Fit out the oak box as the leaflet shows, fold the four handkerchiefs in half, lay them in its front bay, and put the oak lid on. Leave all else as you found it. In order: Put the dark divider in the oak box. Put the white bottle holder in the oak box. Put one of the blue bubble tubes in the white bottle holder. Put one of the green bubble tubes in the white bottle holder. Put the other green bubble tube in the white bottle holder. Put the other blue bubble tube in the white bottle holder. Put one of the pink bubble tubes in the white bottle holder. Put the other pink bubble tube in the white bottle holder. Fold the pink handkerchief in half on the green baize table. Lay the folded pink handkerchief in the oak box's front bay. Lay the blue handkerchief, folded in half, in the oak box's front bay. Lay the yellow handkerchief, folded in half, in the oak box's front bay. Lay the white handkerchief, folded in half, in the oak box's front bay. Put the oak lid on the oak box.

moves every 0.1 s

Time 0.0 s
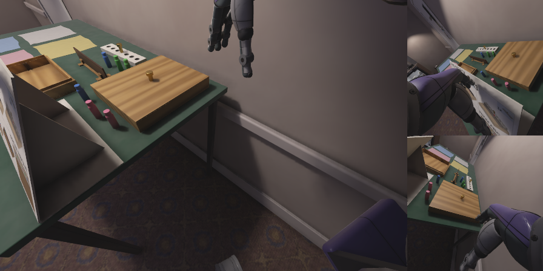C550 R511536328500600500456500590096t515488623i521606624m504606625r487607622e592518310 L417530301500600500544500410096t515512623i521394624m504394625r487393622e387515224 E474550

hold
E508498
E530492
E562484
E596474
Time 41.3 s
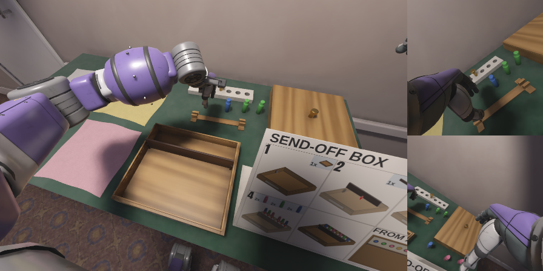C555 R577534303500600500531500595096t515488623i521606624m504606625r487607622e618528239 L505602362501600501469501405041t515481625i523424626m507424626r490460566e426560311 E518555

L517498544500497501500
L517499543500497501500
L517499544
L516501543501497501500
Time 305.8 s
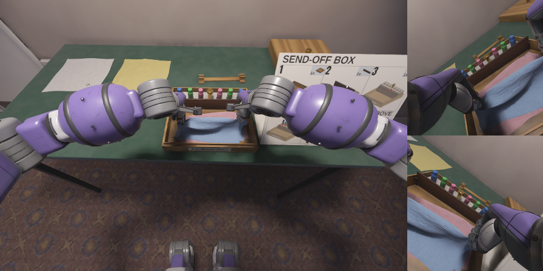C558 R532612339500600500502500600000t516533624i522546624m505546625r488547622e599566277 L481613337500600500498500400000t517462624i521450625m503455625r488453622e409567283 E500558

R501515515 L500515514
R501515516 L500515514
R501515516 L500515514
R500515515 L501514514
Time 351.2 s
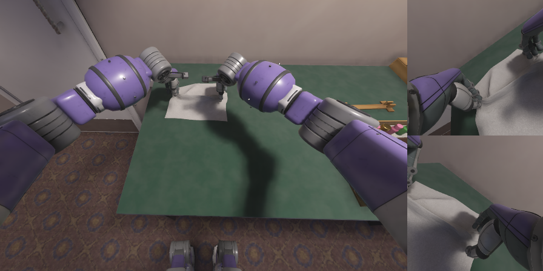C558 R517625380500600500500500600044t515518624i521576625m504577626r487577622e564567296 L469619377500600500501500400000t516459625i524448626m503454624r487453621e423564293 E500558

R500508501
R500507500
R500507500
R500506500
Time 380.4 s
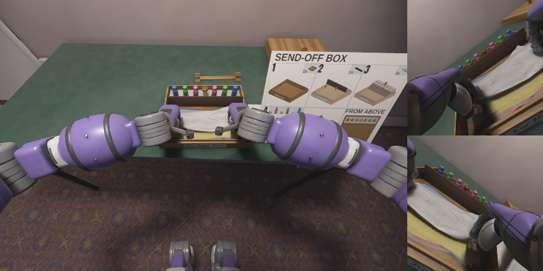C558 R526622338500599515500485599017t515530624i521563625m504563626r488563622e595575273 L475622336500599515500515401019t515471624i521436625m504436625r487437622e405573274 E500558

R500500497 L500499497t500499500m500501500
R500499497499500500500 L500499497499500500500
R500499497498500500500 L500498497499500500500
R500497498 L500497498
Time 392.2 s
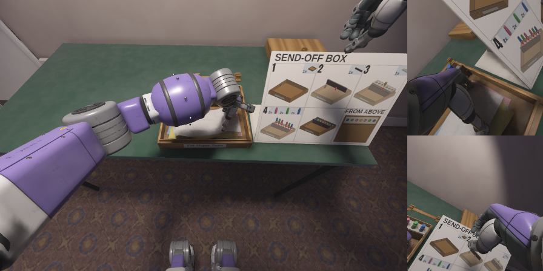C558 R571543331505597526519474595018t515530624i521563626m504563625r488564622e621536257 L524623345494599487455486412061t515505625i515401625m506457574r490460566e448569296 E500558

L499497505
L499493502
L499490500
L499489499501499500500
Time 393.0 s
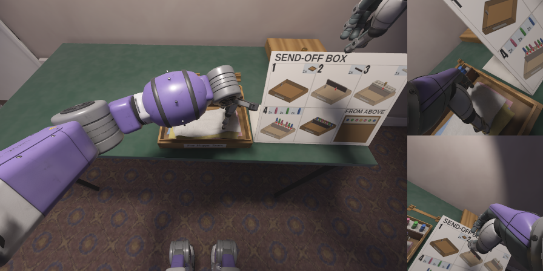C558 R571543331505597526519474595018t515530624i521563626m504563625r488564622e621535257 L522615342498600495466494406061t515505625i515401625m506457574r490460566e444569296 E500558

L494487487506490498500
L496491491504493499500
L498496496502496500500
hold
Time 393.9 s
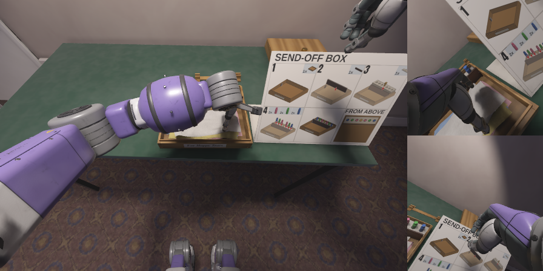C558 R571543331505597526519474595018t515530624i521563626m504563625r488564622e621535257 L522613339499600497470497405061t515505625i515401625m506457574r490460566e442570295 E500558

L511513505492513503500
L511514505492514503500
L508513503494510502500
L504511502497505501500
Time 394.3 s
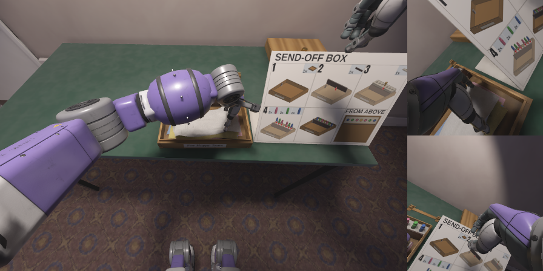C558 R571543331505597526519474595018t515530624i521563626m504563625r488564622e621535257 L525618341494599488456486412061t515505625i515401625m506457574r490460566e446568297 E500558

L502510500499502500500
L500509500
L499509500
L500509501
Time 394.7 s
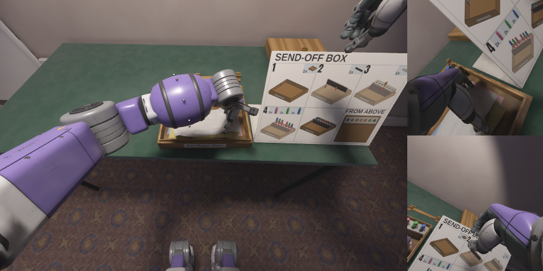C558 R571543331505597526519474595018t515530624i521563626m504563625r488564622e621535257 L525622341494599487454486412061t515505625i515401625m506457574r490460566e447569296 E500558

L500507502
L500504505
L499502506
L499501507
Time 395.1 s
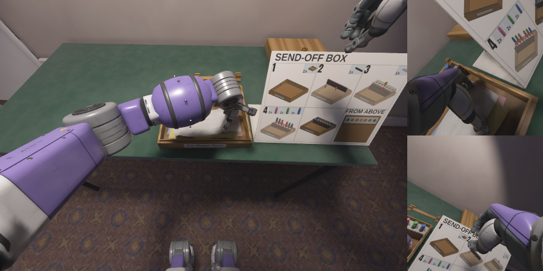C558 R571543331505597526519474595018t515530624i521563626m504563625r488564622e621535257 L525624343494599487454486412061t515505625i515401625m506457574r490460566e448570296 E500558

L499500507
L499500507
L499500507
L499500507
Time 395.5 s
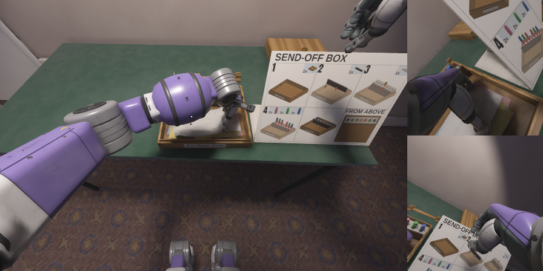C558 R571543331505597526519474595018t515530624i521563626m504563625r488564622e621535257 L525624346494599487455486412061t515505625i515401625m506457574r490460566e449569296 E500558

L500497506
L500493504
L499490502
L498488501
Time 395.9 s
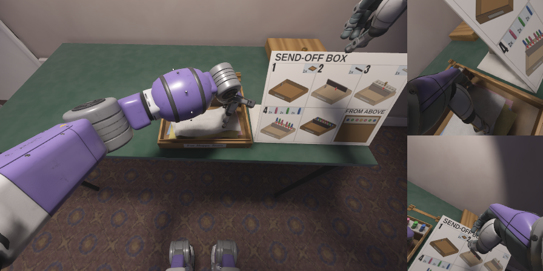C558 R571543331505597526519474595018t515530624i521563626m504563625r488564622e621535257 L525621347494599487454486412061t515505625i515401625m506457574r490460566e449568297 E500558

L494489499500497500500e493493503
L488490498500494500500
L479491496499490500500
L471491495499486501500
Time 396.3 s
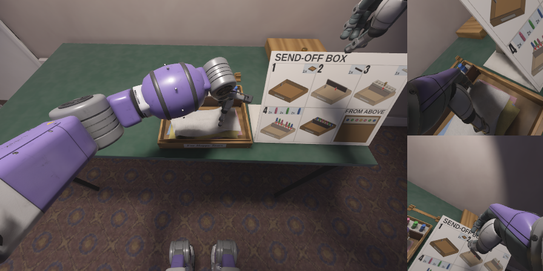C558 R571543331505597526519474595018t515530624i521563626m504563625r488564622e621535257 L518616346495599486465485408061t515505625i515401625m506457574r490460566e444566298 E500558

L466490494499483501500
L466492494499483500500
L465498495498483500500
L465505496498484501500
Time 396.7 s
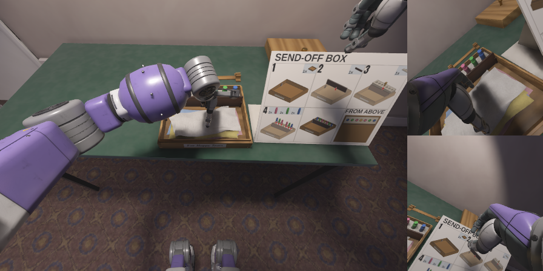C558 R571543331505597526519474595018t515530624i521563626m504563625r488564622e621535257 L504614344499599484488484402061t515505625i515401625m506457574r490460566e434567295 E500558

L468508497499485501500e481503493
L472507497499486501500e483502493
L479505498499490500500e487501495
L486504499499493500500
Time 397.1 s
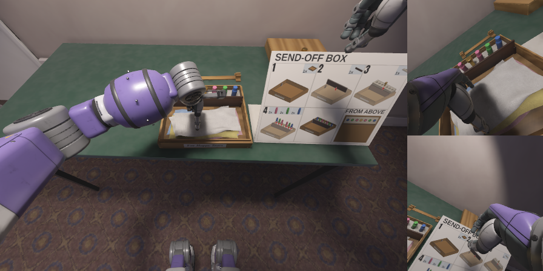C558 R571543331505597526519474595018t515530624i521563626m504563625r488564622e621535257 L493617342501598483506483402061t515505625i515401625m506457574r490460566e427568292 E500558

L493502499
L497500500
hold
hold
L500504500
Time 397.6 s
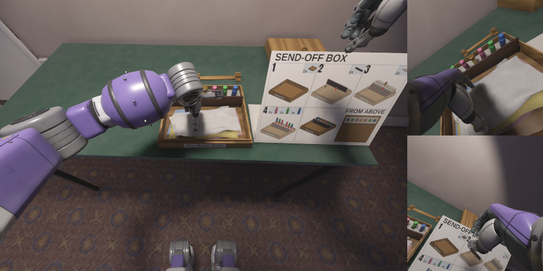C558 R571543331505597526519474595018t515530624i521563626m504563625r488564622e621535257 L492617342501598482508482402061t515505625i515401625m506457574r490460566e425569291 E500558

L500508500500499500500
L499510500
L499509500
L499508500
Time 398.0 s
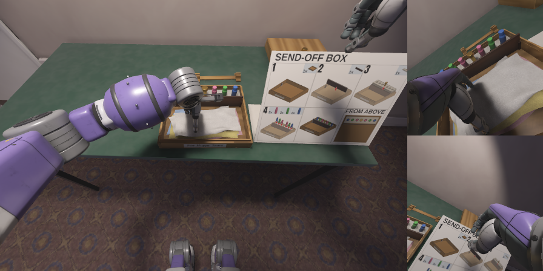C558 R571543331505597526519474595018t515530624i521563626m504563625r488564622e621535257 L491621342502598482508482402061t515505625i515401625m506457574r490460566e426570290 E500558

L498508499
L495506499
L492503500
L491500500
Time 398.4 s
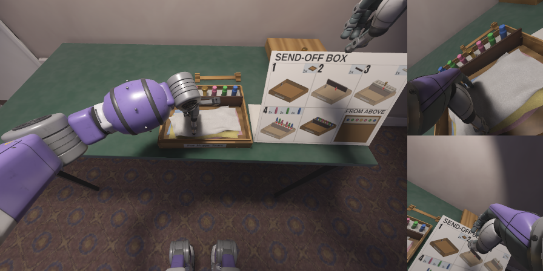C558 R571543331505597526519474595018t515530624i521563626m504563625r488564622e621535257 L489623342501598482509482402061t515505625i515401625m506457574r490460566e424571289 E500558

L491500499
L491500499
L491500500
L491500500
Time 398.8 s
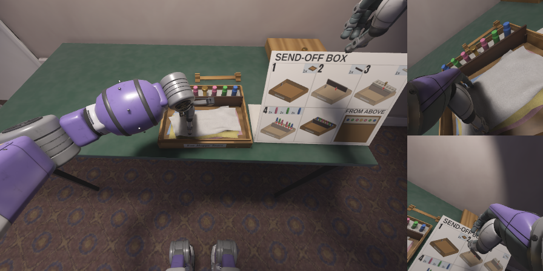C558 R571543331505597526519474595018t515530624i521563626m504563625r488564622e621535257 L486623342502598482508482402061t515505625i515401625m506457574r490460566e421571288 E500558

L491500500
L491500499
L491500499
L491500499
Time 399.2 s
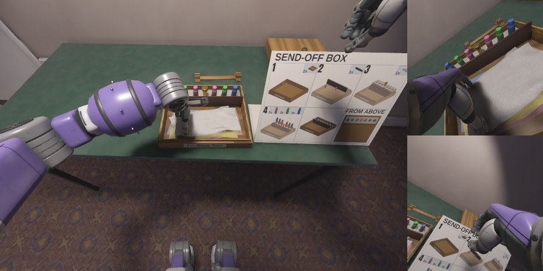C558 R571543331505597526519474595018t515530624i521563626m504563625r488564622e621535257 L482623342502598482508482402061t515505625i515401625m506457574r490460566e418570286 E500558

L491500500
L491500500
L491499500
L494495499
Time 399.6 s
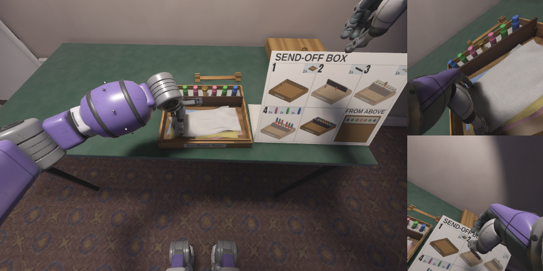C558 R571543331505597526519474595018t515530624i521563626m504563625r488564622e621535257 L478623341502598482508482402061t515505625i515401625m506457574r490460566e415570285 E500558

L497490499
L500488500501500500500e498493503
L503488500e499493504
L509488498503502501500
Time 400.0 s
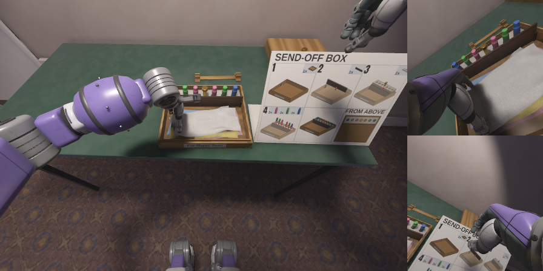C558 R571543331505597526519474595018t515530624i521563626m504563625r488564622e621535257 L478618341502599483508483402061t515505625i515401625m506457574r490460566e414568286 E500558

L516486497505504501500
L521485496506505500500
L523483495507506500500
L523484495507506500500
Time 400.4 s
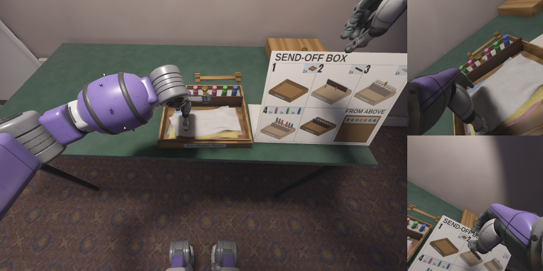C558 R571543331505597526519474595018t515530624i521563626m504563625r488564622e621535257 L486612340500600492502492400061t515505625i515401625m506457574r490460566e417567288 E500558

L521485495507506500500
L516489496505504500500
L511492498503503500500
L506496499
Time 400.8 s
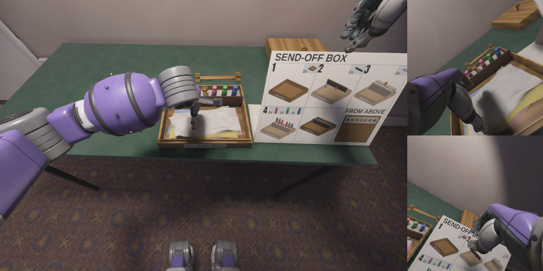C558 R571543331505597526519474595018t515530624i521563626m504563625r488564622e621535257 L493607339500600499495499400061t515505625i515401625m506457574r490460566e420567290 E500558

hold
L500500500
hold
L499499500501500500500
L498494500
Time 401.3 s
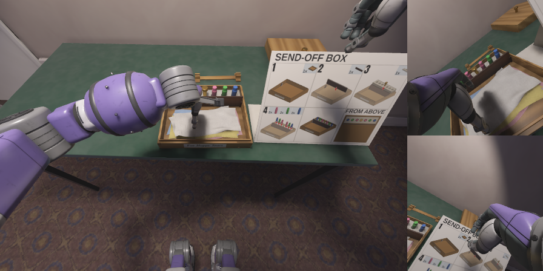C558 R571543331505597526519474595018t515530624i521563626m504563625r488564622e621535257 L493606339500600500495500400061t515505625i515401625m506457574r490460566e420567290 E500558

L496487499502499500500e495493502
L493479499502498500500e493489502
L490473498503498500500e491488502
L487466498504497500500e489486501
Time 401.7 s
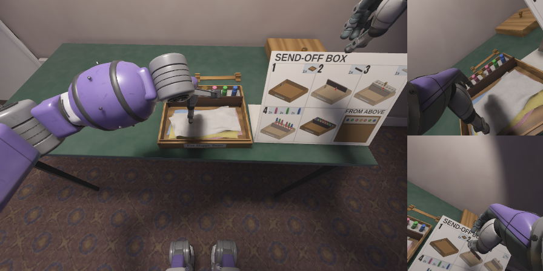C558 R571543331505597526519474595018t515530624i521563626m504563625r488564622e621535257 L490597338500600504497504400061t515505625i515401625m506457574r490460566e417563290 E500558

L484462497504497500500e488485501
L478461498504497500500e483483498
L473464497504497500500e479483495
L467466496504497500500e474482490
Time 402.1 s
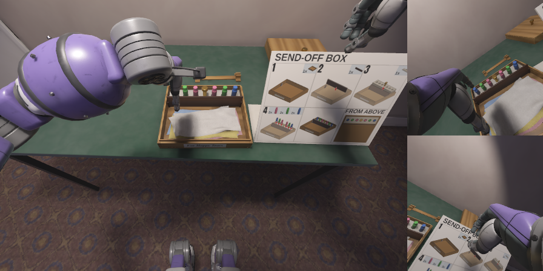C558 R571543331505597526519474595018t515530624i521563626m504563625r488564622e621535257 L480580337500599511502511401061t515505625i515401625m506457574r490460566e410556289 E500558

L464471495503498500500
L462473496503498501500
L461473496503497501500
L462473496503497500500
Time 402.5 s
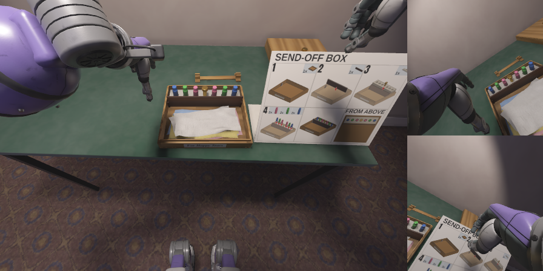C558 R571543331505597526519474595018t515530624i521563626m504563625r488564622e621535257 L464569335499599516505516401061t515505625i515401625m506457574r490460566e398550282 E500558

L462473496503497500500
L462473496503497500500
L462473495503497501500e475480472
L461473495503497501500
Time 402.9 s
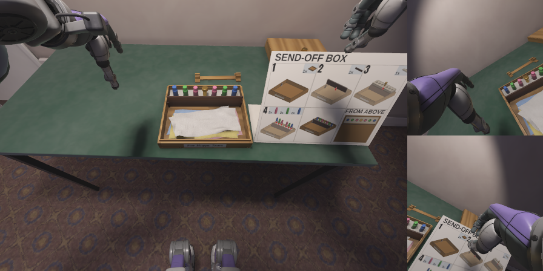C558 R571543331505597526519474595018t515530624i521563626m504563625r488564622e621536257 L447557334498598521509521403061t515505625i515401625m506457574r490460566e387543271 E500558

L462473496503498500500
L464475496503498500500
L467477497503498500500
L473482497502498500500
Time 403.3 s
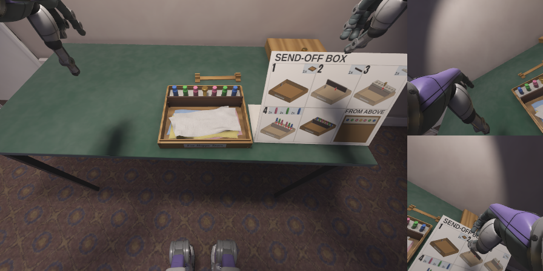C558 R571543331505597526519474595018t515530624i521563626m504563625r488564622e621536257 L433547332497597525512525404061t515505625i515401625m506457574r490460566e380536258 E500558

L479485498502498500500
L486490499
L491494499
hold
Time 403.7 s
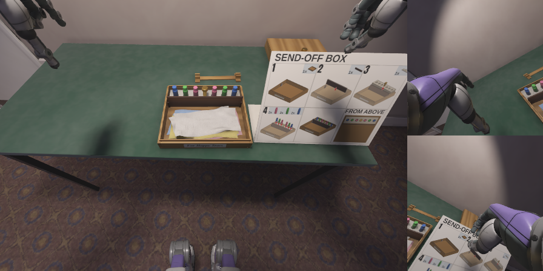C558 R571543331505597526519474595018t515530624i521563626m504563625r488564622e621536257 L427543332497597526513526404061t515505625i515401625m506457574r490460566e377533252 E500558

L499499500
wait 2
Rt500499500i500502500
Rt500490502i501513502m500507501r500496497
Rt500475502i502528502m500521503r501481484
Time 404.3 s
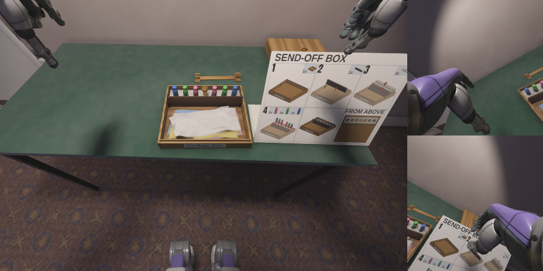C558 R571543331505597526519474595022t515528625i521567626m504565626r488563621e621536257 L427543332497597526513526404061t515505625i515401625m506457574r490460566e377533252 E500558

Rt500464500i502533500m501532502r502477466
Rt500469497i502529496m502533499r502483452
Rt500480496m502523497r501496466
Rr500502482
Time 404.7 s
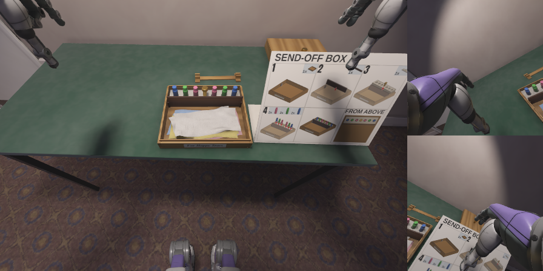C558 R571543331505597526519474595096t515490624i524605624m506604626r490540571e621536257 L427543332497597526513526404061t515505625i515401625m506457574r490460566e377533252 E500558

Rr500501493
Ri500501500
hold
B500499500
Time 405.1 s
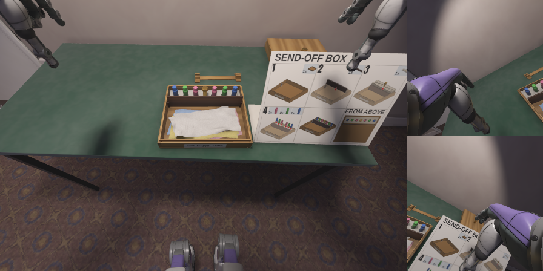C558 R571543331505597526519474595096t515488623i524606624m506606625r490540566e621536257 L427543332497597526513526404061t515505625i515401625m506457574r490460566e377533252 E500558

B500496501
B500493502
B500490502
B499488502
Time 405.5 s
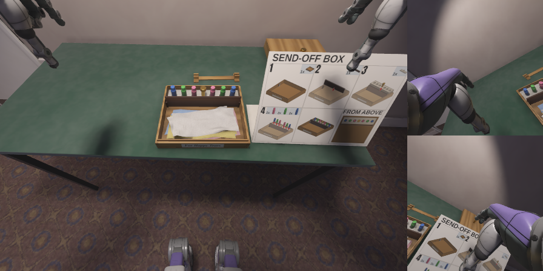C558 R571543331505597526519474595096t515488623i524606624m506606625r490540566e620536257 L427543332497597526513526404061t515505625i515401625m506457574r490460566e377533252 E500558

B499486503
B499483504
B500480505
B500478505
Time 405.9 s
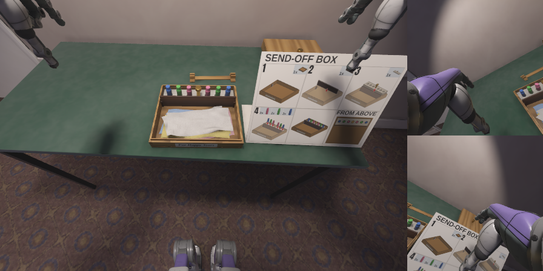C558 R571543331505597526519474595096t515488623i524606624m506606625r490540566e621536257 L427543332497597526513526404061t515505625i515401625m506457574r490460566e378533252 E500558

B499476505
B499473505
B499471506
B499469507
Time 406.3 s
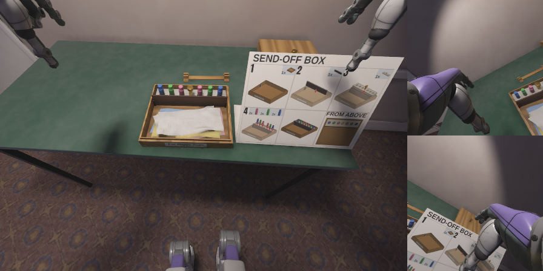C558 R571543331505597526519474595096t515488623i524606624m506606625r490540566e620536257 L427543332497597526513526404061t515505625i515401625m506457574r490460566e376533253 E500558

B499468507
B499467507
B499465508
B499463508
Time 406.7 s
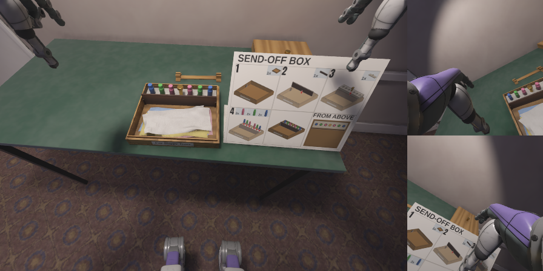C558 R571543331505597526519474595096t515488623i524606624m506606625r490540566e619536257 L427543332497597526513526404061t515505625i515401625m506457574r490460566e376533253 E500558

B499462508
B499462508
B499461509
B499460509
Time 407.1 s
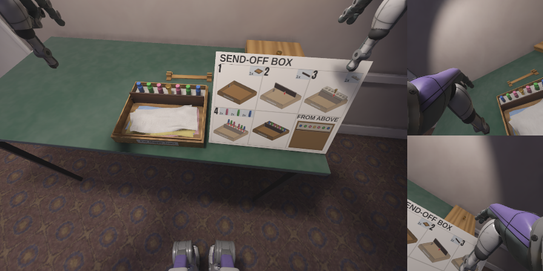C558 R571543331505597526519474595096t515488623i524606624m506606625r490540566e619536257 L427543332497597526513526404061t515505625i515401625m506457574r490460566e376533253 E500558

B498459509
B498459509
B499459509
L499500500 B499459509
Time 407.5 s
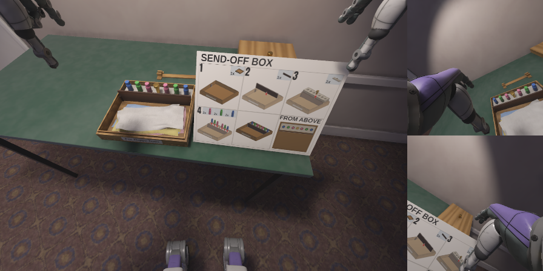C558 R571543331505597526519474595096t515488623i524606624m506606625r490540566e619536257 L427543332497597526514526404061t515505625i515401625m506457574r490460566e375533253 E500558

B499458509
B499459509
B499460508
B499461508
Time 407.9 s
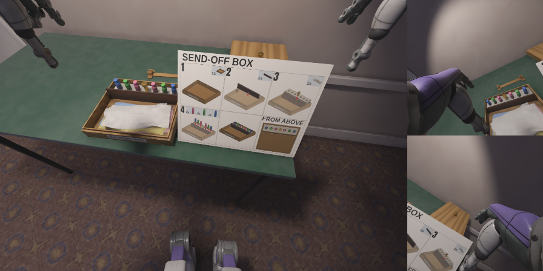C558 R571543331505597526519474595096t515488623i524606624m506606625r490540566e619536257 L427543332497597526513526404061t515505625i515401625m506457574r490460566e375533253 E500558

B499462508
B499463508
B498464508
B498466508
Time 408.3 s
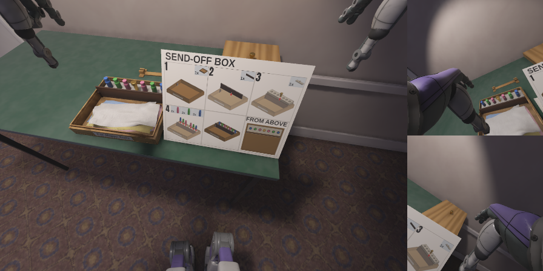C558 R571543331505597526519474595096t515488623i524606624m506606625r490540566e619536257 L427543332497597526513526404061t515505625i515401625m506457574r490460566e376533253 E500558

B499467507
B499469507
B499470506
B499473506
